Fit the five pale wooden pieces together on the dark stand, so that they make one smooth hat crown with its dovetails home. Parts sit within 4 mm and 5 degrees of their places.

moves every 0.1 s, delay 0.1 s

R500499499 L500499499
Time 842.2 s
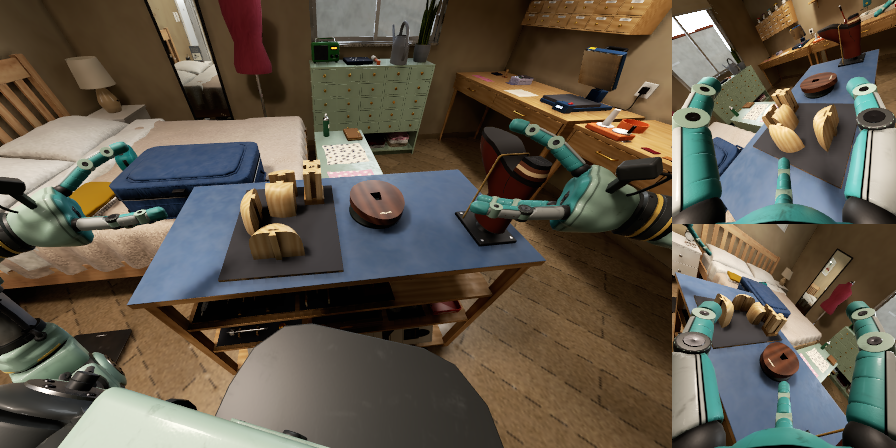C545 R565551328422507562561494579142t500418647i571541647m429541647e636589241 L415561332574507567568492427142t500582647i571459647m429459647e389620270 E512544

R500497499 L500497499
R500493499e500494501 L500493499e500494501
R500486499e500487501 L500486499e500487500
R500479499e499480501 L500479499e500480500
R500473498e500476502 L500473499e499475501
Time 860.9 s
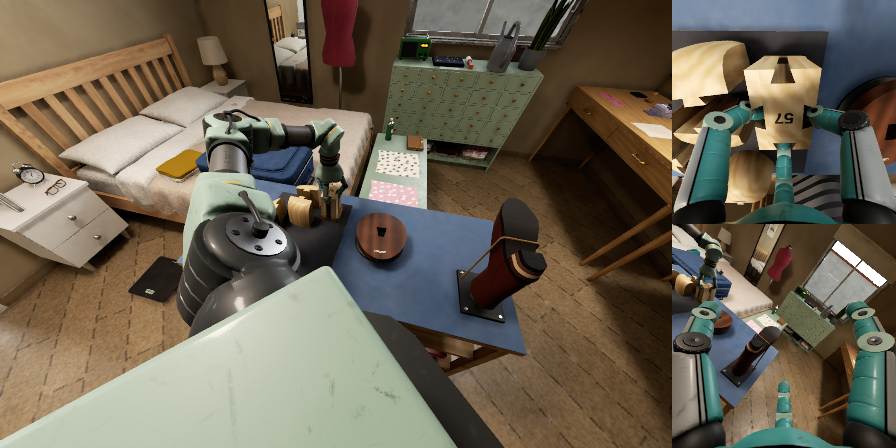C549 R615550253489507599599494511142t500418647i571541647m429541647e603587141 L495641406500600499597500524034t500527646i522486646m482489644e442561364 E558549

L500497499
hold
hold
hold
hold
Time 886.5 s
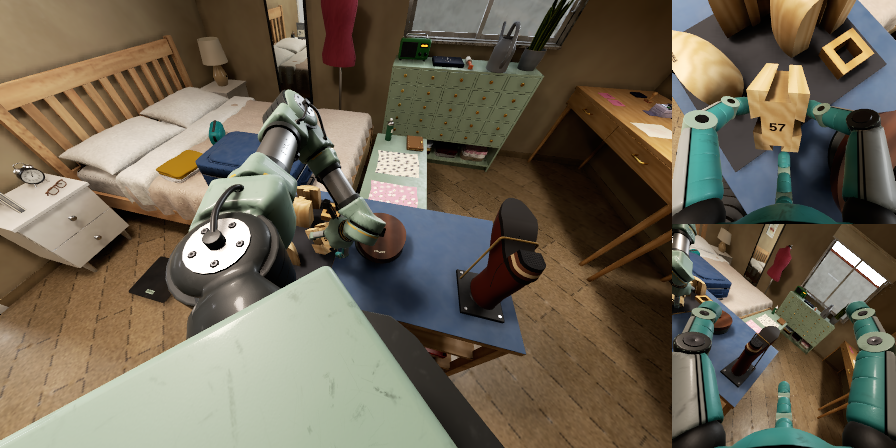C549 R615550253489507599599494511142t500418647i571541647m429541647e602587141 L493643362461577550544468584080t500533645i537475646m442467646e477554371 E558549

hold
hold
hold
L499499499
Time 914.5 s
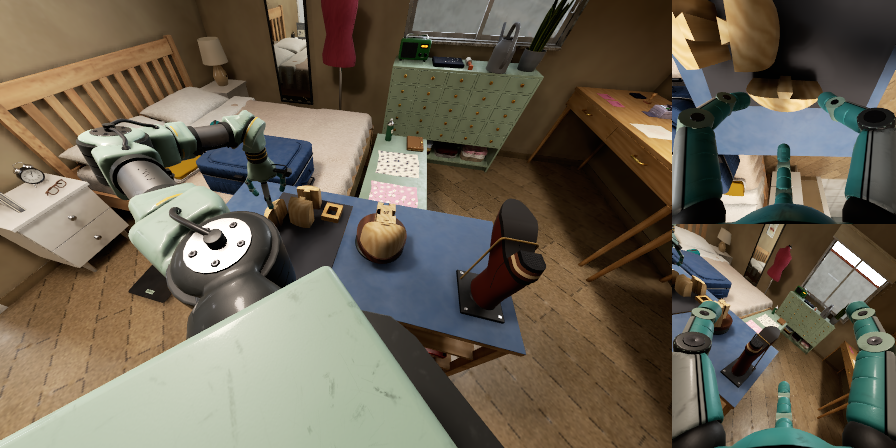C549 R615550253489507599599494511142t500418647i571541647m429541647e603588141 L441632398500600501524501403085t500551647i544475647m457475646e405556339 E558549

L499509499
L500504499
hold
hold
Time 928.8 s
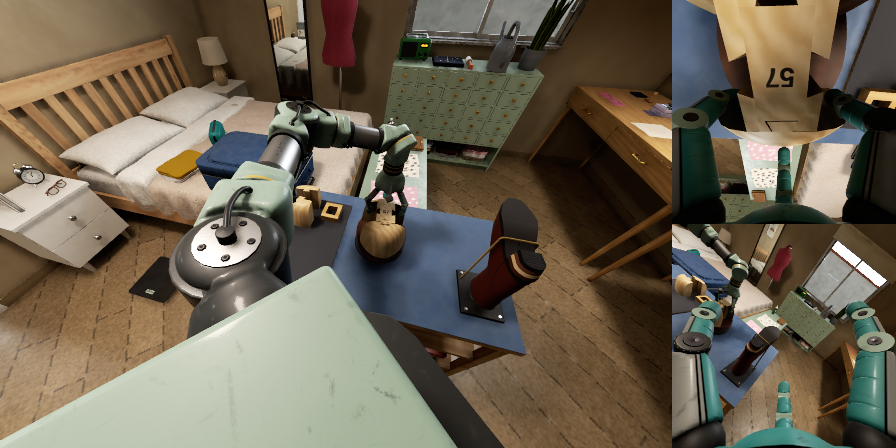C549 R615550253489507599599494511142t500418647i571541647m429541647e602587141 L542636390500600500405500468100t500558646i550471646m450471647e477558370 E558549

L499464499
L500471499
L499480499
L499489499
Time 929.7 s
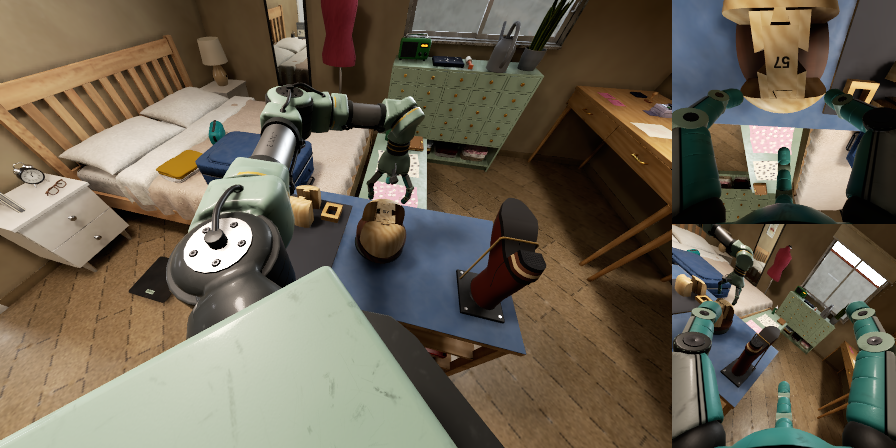C549 R615550253489507599599494511142t500418647i571541647m429541647e602587141 L542621390500600500405500468100t500558646i550471646m450471647e475551370 E558549

L480498509510500496500t500507500i506497500m494496500
L467497516516500494500
L457497522520500493500
L449497527522499493500
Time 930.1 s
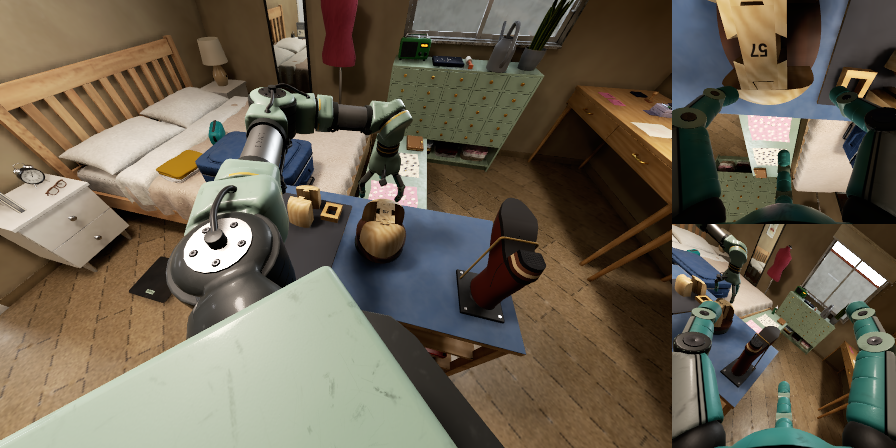C549 R615550253489507599599494511142t500418647i571541647m429541647e602587141 L535621394505599513405509469112t500564646i556468646m445468647e466552370 E558549

L443499530522499493500
L441501532518498496500
L441503533513498499500
L441505534506498502500
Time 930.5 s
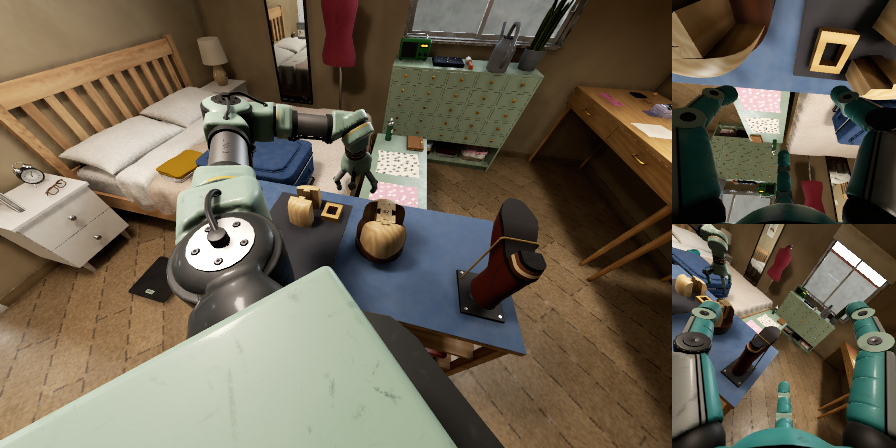C549 R615550253489507599599494511142t500418647i571541647m429541647e603587141 L516621407511592537407523471114t500565646i556468646m444467647e445553366 E558549

L441507534499498504500
L441508535491499505500
L442509535485499505500
L448509533481499504500
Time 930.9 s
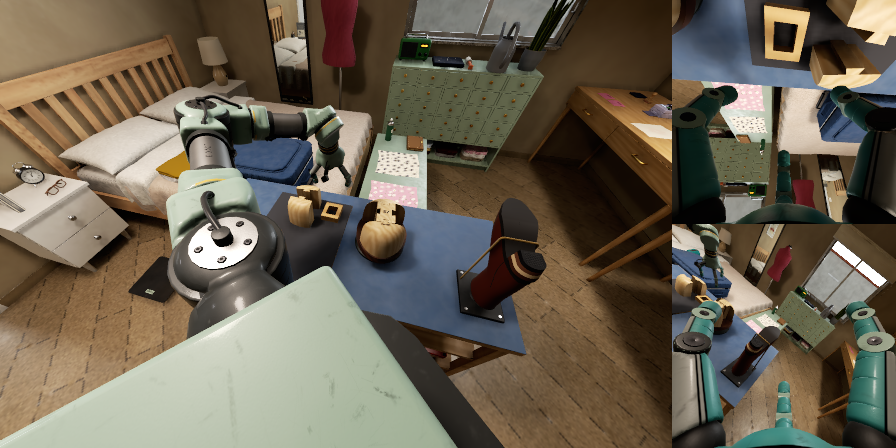C549 R615550253489507599599494511142t500418647i571541647m429541647e603587141 L495624419506594534407517469114t500565646i556468646m444467647e434554361 E558549

L454509529479499504500
L462509524480499503500e535501516
L468512519482499503500e541503515
L475514515487499502500e543506515
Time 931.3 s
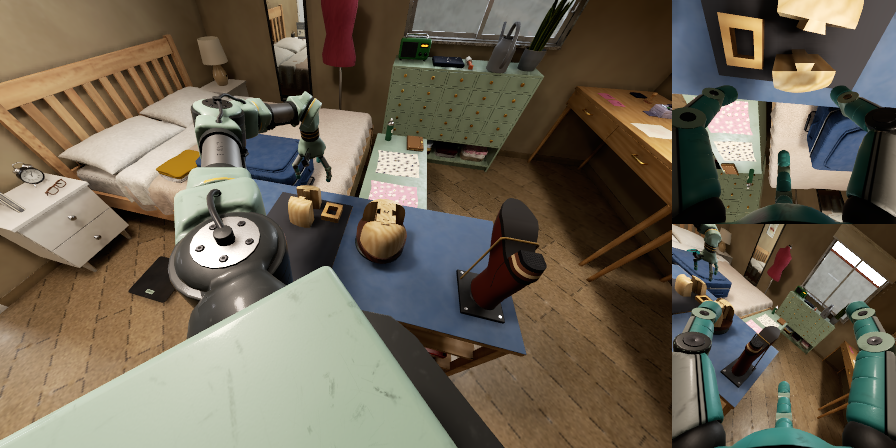C549 R615550253489507599599494511142t500418647i571541647m429541647e603588141 L479629429502600509407505465114t500565646i556468646m444467647e440555364 E558549

L484517509492500502500
L492515504
L497512500
L499507498
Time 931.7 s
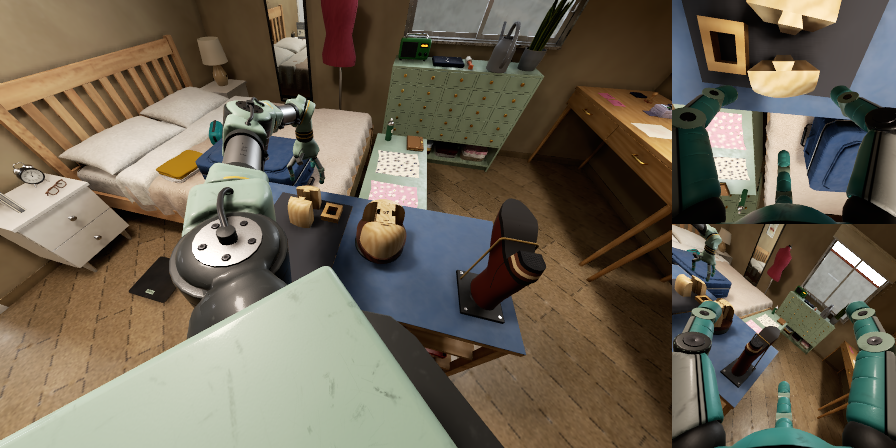C549 R615550253489507599599494511142t500418647i571541647m429541647e602588141 L473635432500600499406500465114t500565646i556468646m444467647e452557367 E558549

hold
hold
hold
L500503499
L500508499
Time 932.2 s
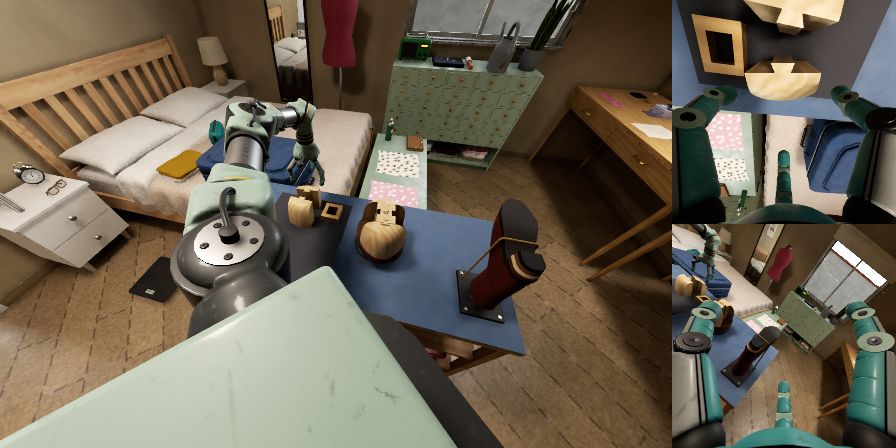C549 R615550253489507599599494511142t500418647i571541647m429541647e602588141 L473637432500600500407500465114t500565646i556468646m444467647e452558368 E558549

L501513499
L500514499
L500513498
L499511498
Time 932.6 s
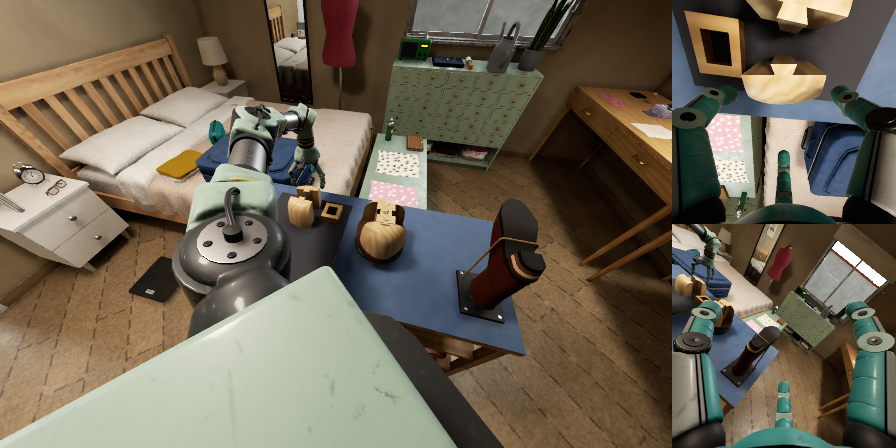C549 R615550253489507599599494511142t500418647i571541647m429541647e602588141 L474641432500600499407499464114t500565646i556468646m444467647e455561368 E558549

L500509498
L499507499
L500504499
hold
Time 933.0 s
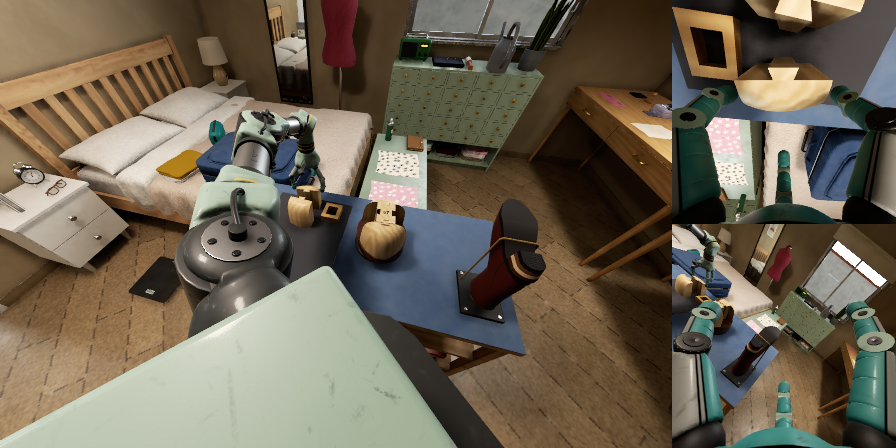C549 R615550253489507599599494511142t500418647i571541647m429541647e602588141 L474646432500600500407500464114t500565646i556468646m444467647e456563368 E558549

hold
hold
Lt500488500i491505500
Li488507500
hold
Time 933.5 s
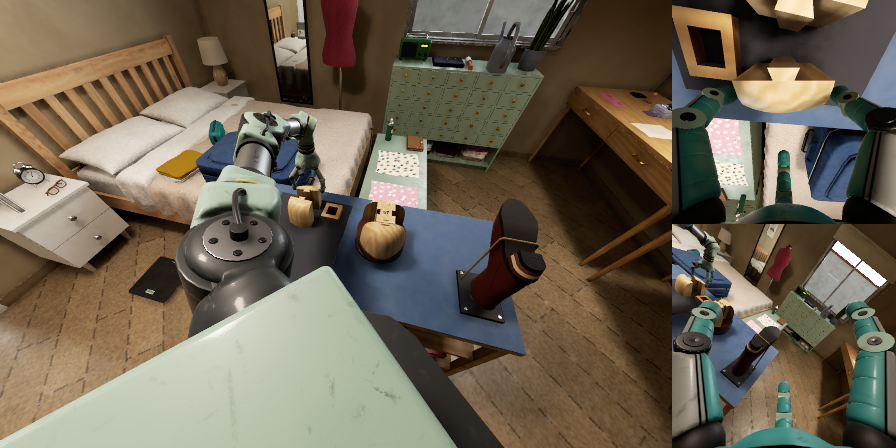C549 R615550253489507599599494511142t500418647i571541647m429541647e602588141 L474646432500600500407500464111t500563646i555468646m444467647e457563368 E558549

Lt500492500i490506500
Lt500490500i486510500
Li487510500
Li489511500
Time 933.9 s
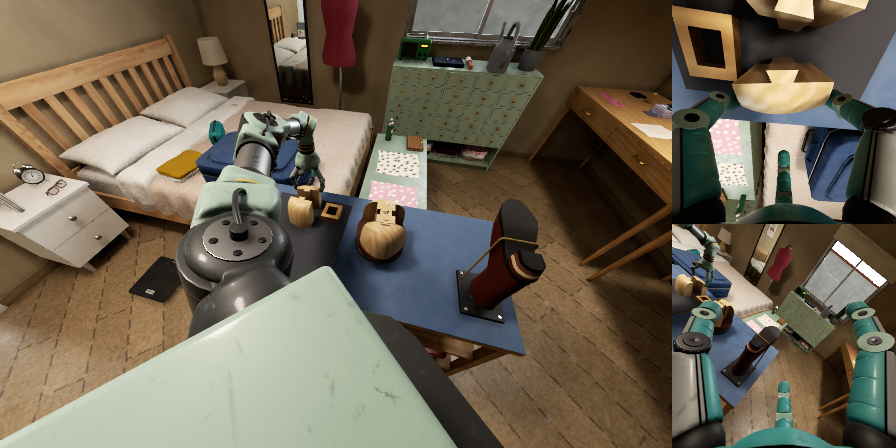C549 R615550253489507599599494511142t500418647i571541647m429541647e602588141 L474646432500600500407500464102t500556646i548470646m444467647e457563368 E558549

Li492511500
hold
hold
L500486498
L500471498
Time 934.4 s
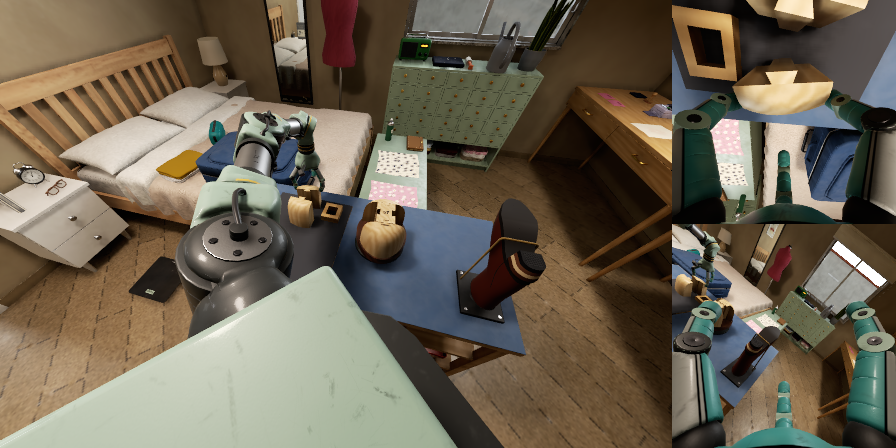C549 R615550253489507599599494511142t500418647i571541647m429541647e602588141 L474646432500600500407499464102t500556647i546469647m444467647e457563368 E558549

L501452497500503500500
L503440494500509500500
L509440486501527499500
L515447479501544499500
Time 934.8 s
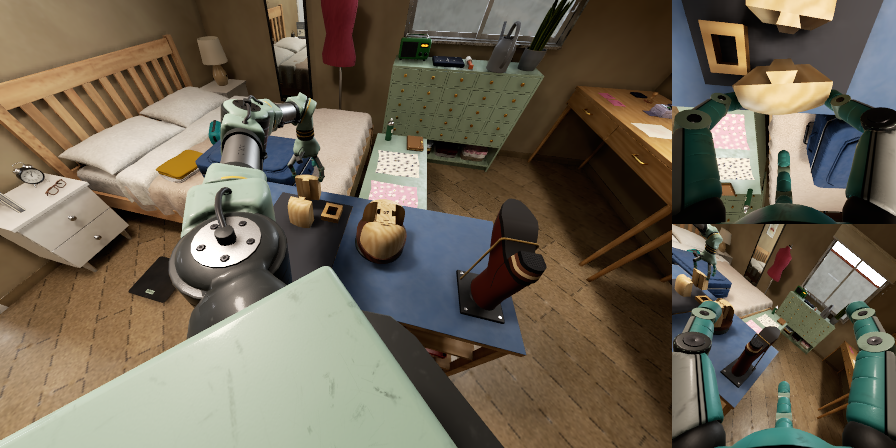C549 R615550253489507599599494511142t500418647i571541647m429541647e602588140 L474630431500600500404500471102t500556647i546469647m444467647e451557367 E558549

L519460474501557500500
L520470474502561501500
L521477473502563501500
L521479473502563501500
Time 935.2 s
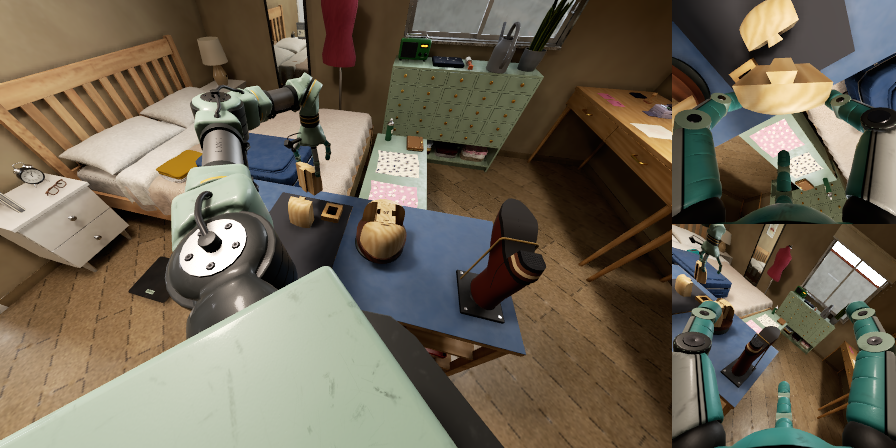C549 R615550253489507599599494511142t500418647i571541647m429541647e602588141 L481617423500600502407499538102t500556647i547469647m444467647e441552364 E558549

L521478473501563502500
L521478473502563502500
L521478473502563503500
L521479472502563503500
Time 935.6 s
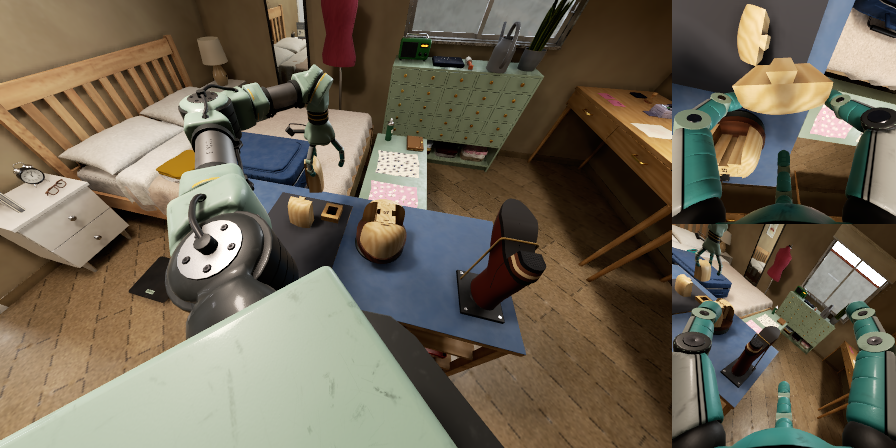C549 R615550253489507599599494511142t500418647i571541647m429541647e602588141 L489610414501600505461496592102t500556647i547469647m444467647e437551363 E558549

L521479472502563503500
L521480473502563503500
L521481473502563504500
L521482473502563504500
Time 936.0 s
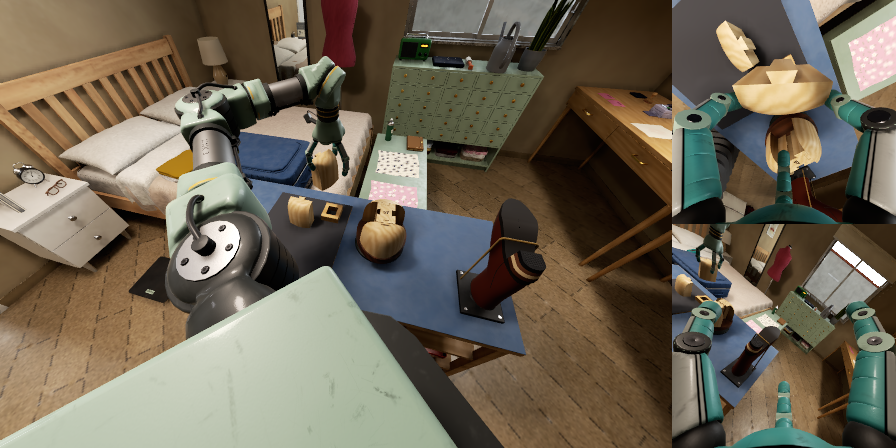C549 R615550253489507599599494511142t500418647i571541647m429541647e602588141 L496604405501600506536493593102t500556647i547469647m444467647e436550362 E558549

L521483473502563504500
Re501501501 L521485473503563505500e508492503
L521487473503563505500
L520489473503563505500
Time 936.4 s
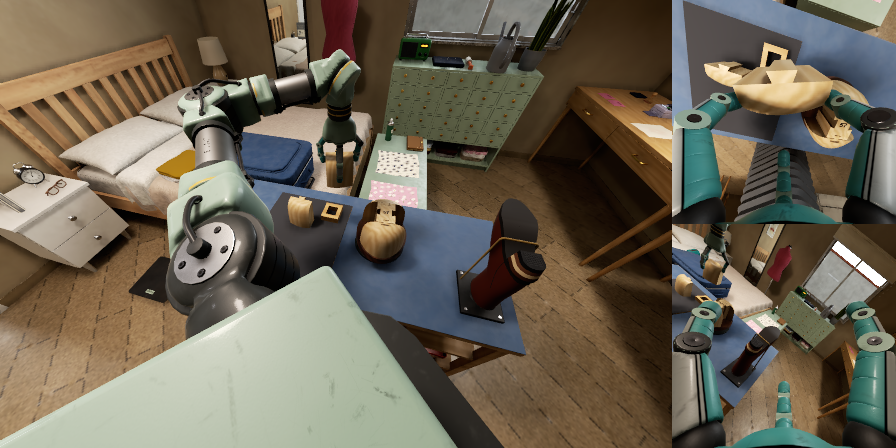C549 R615550253489507599599494511142t500418647i571541647m429541647e602588141 L504599396502600508591495540102t500556647i547469647m444467647e438549363 E558549

L520491473503562506500
L520494473503562506500
L521495473503562506500
L521497473502562506500
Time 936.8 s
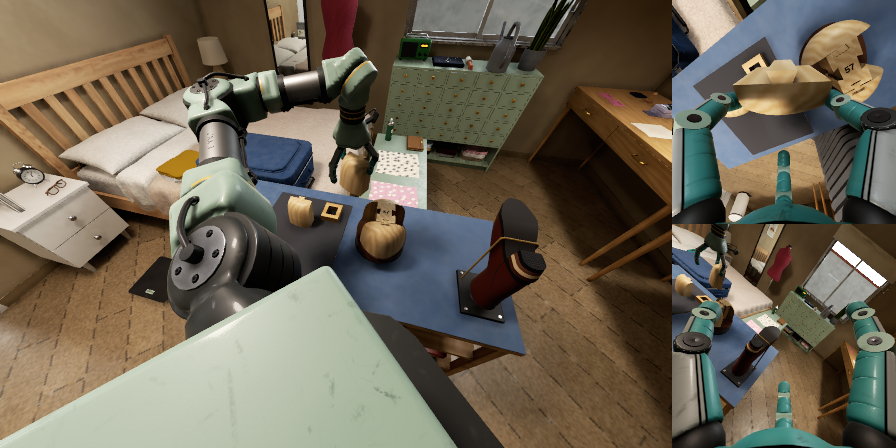C549 R615550253489507599599494511142t500418647i571541647m429541647e602587141 L511596387502599511594502465102t500556647i547469647m444467647e441546364 E558549

L519498474502559506500e515489504
L517500477503553506500
L513503482503541504500
L509507487502529503500
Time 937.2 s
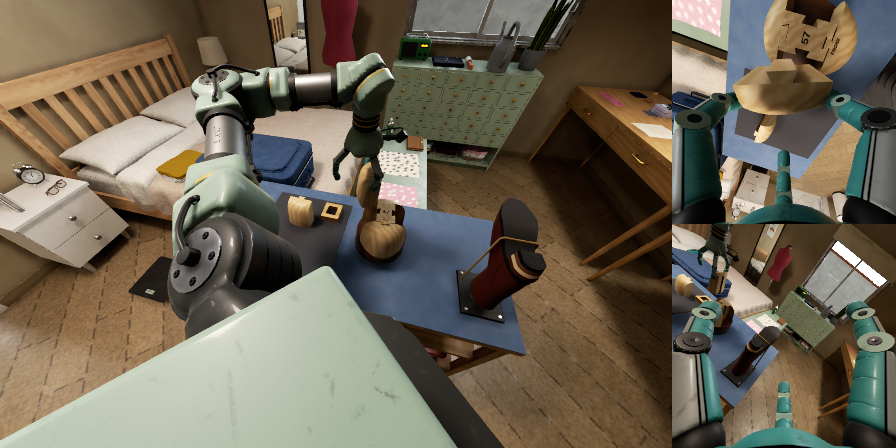C549 R615550253489507599599494511142t500418647i571541647m429541647e602587141 L518596379502599513549510413102t500556647i547469647m444467647e446543366 E558549

L504510492500517502500
L501512496
L500510498
L499507499
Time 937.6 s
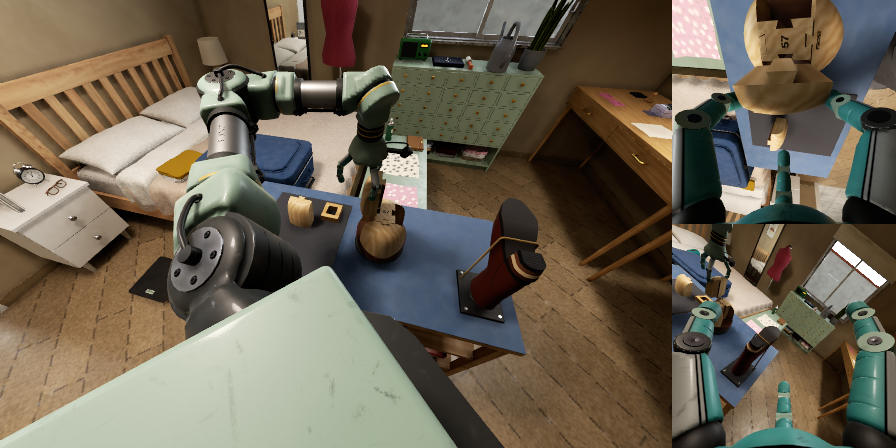C549 R615550253489507599599494511142t500418647i571541647m429541647e602587141 L520601376502599513529512405102t500556647i547469647m444467647e448543366 E558549

L499503499
hold
hold
hold
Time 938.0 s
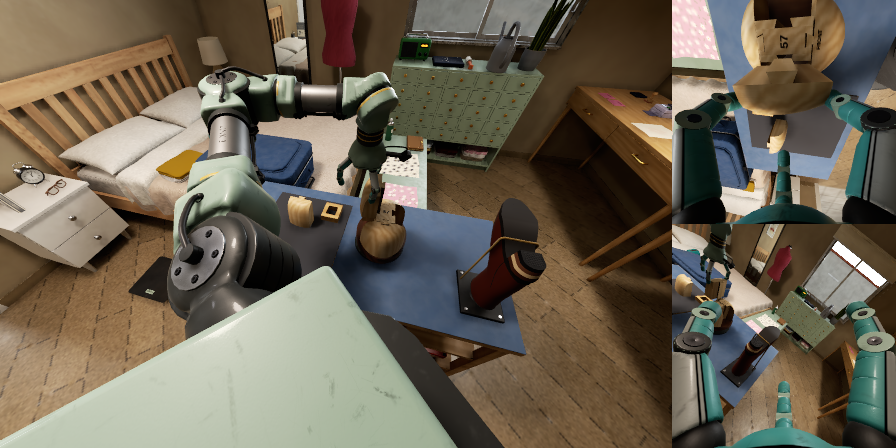C549 R615550253489507599599494511142t500418647i571541647m429541647e602587141 L520603376502599513529511405102t500556647i547469647m444467647e448544366 E558549

hold
L499498499501500499500
L499499498
hold
L499500498
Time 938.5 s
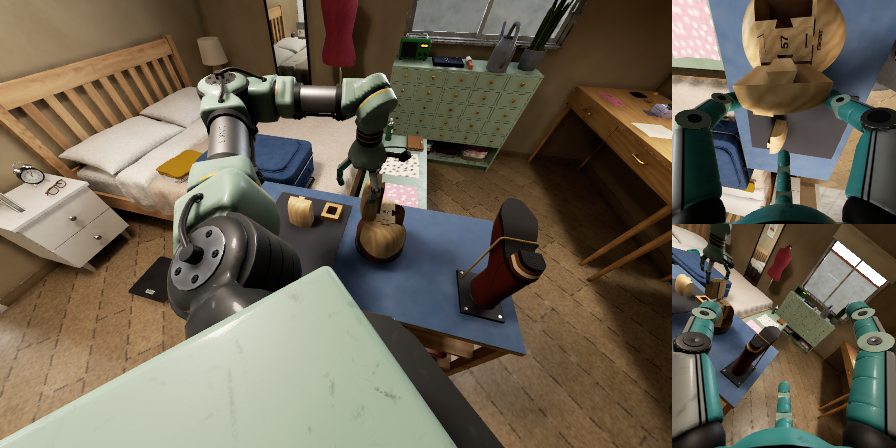C549 R615550253489507599599494511142t500418647i571541647m429541647e602587141 L520603376503599513530512405102t500556647i547469647m444467647e448544366 E558549

L500500499
L500502499
L500502499
L499503498
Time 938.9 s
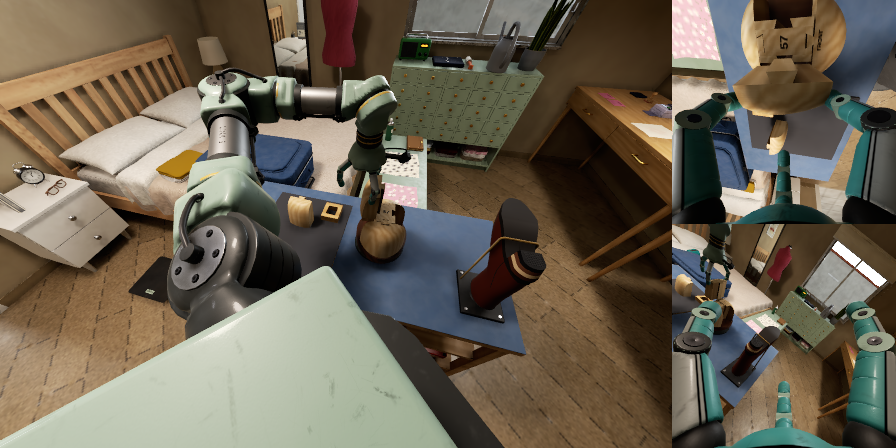C549 R615550253489507599599494511142t500418647i571541647m429541647e602587141 L520604376503599513530512405102t500556647i547469647m444467647e448544366 E558549

L499502498
L499502497500499500500
L500501497
L500501497499500500500
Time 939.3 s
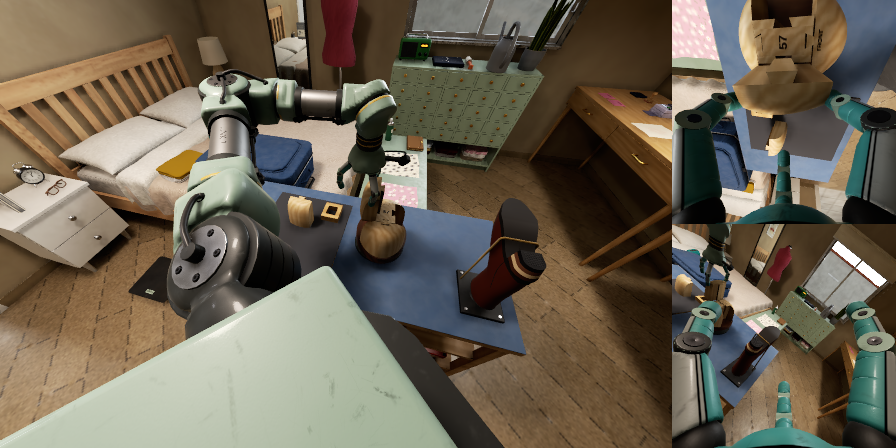C549 R615550253489507599599494511142t500418647i571541647m429541647e602587141 L520605376503599513530512405102t500556647i547469647m444467647e448545366 E558549

L501501500497500500500
L501502502495500500500
L501502504494500500500
L501502504494500500500
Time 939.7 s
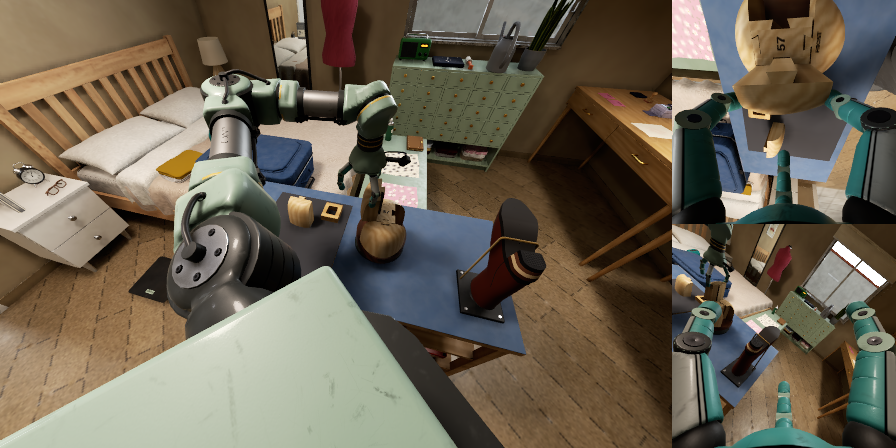C549 R615550253489507599599494511142t500418647i571541647m429541647e602587141 L521607376502600509530508405102t500556647i547469647m444467647e449545367 E558549

L500502504495500501500
L500502504495500501500
L500503504495500501500
L500501503496500500500
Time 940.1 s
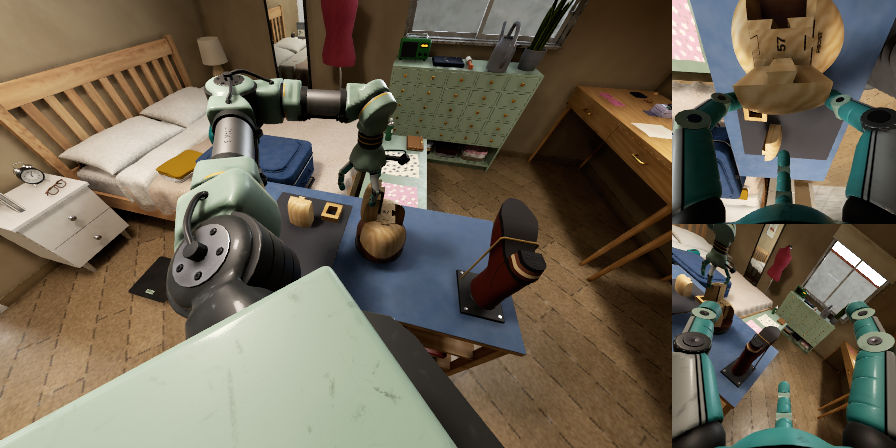C549 R615550253489507599599494511142t500418647i571541647m429541647e602587141 L521608378501600503530502405102t500556647i547469647m444467647e450545367 E558549

L500500501
hold
hold
hold
L499506499
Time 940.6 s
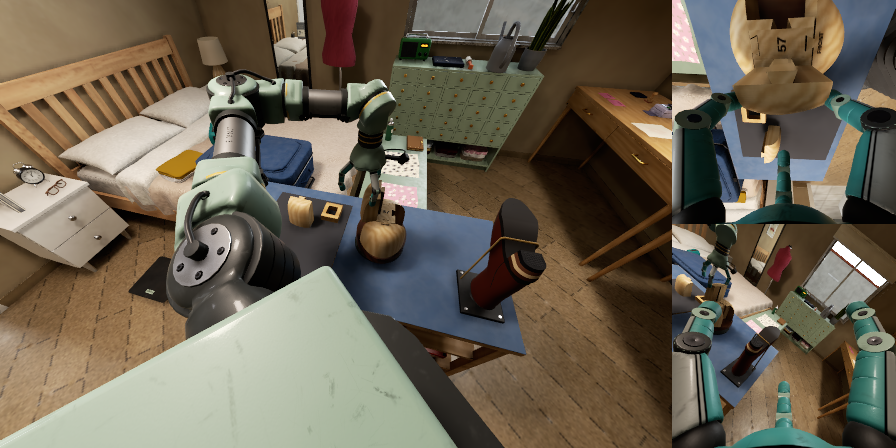C549 R615550253489507599599494511142t500418647i571541647m429541647e602587141 L521609379501600500530499405102t500556647i547469647m444467647e451545367 E558549

L499516499
L498527499
L499533499500500500500
L499533498
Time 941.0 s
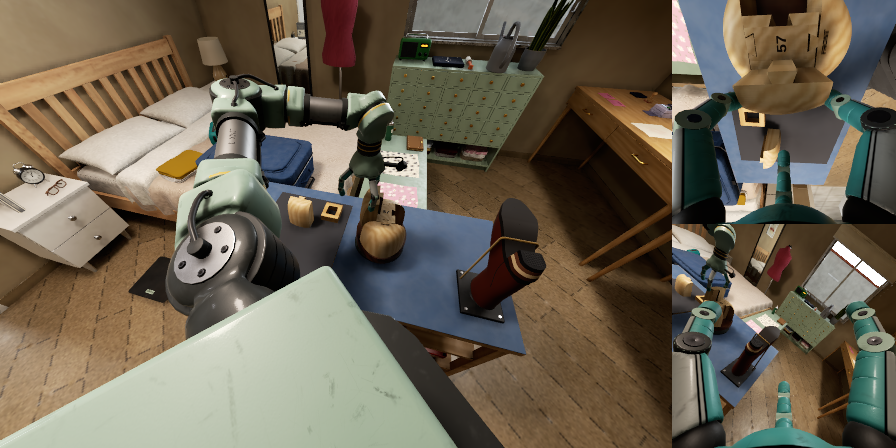C549 R615550253489507599599494511142t500418647i571541647m429541647e602587141 L521616379501600500530500405102t500556647i547469647m444467647e451547367 E558549

L499529498
L499520498
L499513499
L499506499
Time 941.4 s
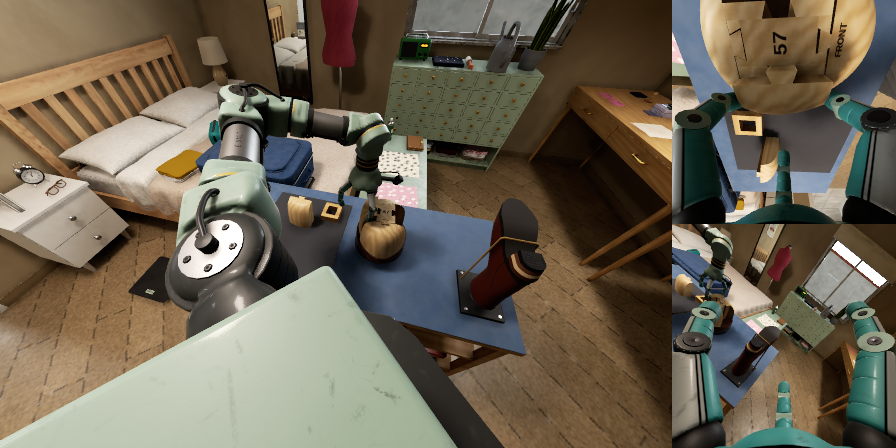C549 R615550253489507599599494511142t500418647i571541647m429541647e602587141 L521626378500600500530500405102t500556647i547469647m444467647e452550368 E558549

hold
hold
hold
hold
L500499498t500493500i493508500
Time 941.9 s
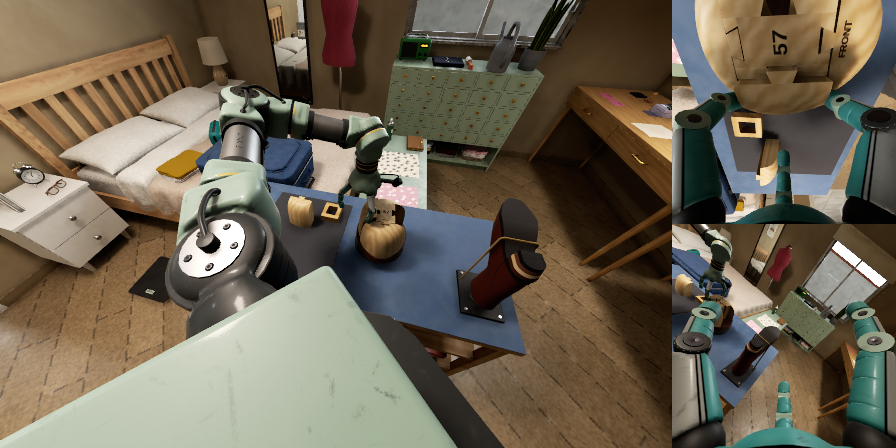C549 R615550253489507599599494511142t500418647i571541647m429541647e602587141 L521628379501600500530500405102t500556647i547469647m444467647e453551368 E558549

Lt500498500i498503500
Lt500501500i501500500
L499496499t500502500i502500500m498499500
L499490499t500503500i504499500m496498500
L499485499t500505500i505498500m496498500
L499482499t500506500i507498500m499499500
